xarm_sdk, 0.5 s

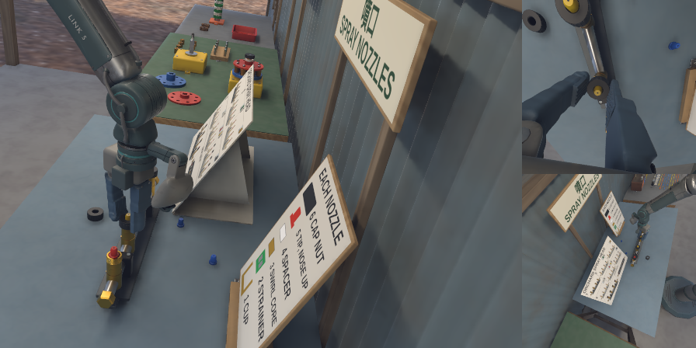R 605 -347 919, 2 0 -100, 73 -69 1, 32. Base. Camera 580 -1077 1460, 29 83 -48, 96 -24 16
arm.set_servo_cartesian([605.5, -347.1, 919.2, 179.3, -0.6, 46.8])
arm.set_gripper_position(305)
base.move(0.0, 0.0, 0.0)

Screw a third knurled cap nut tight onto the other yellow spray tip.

arm.set_servo_cartesian([590.3, -352.9, 919.4, 179.3, -0.4, -12.8])
arm.set_gripper_position(193)
base.move(0.0, -0.1, 0.0)
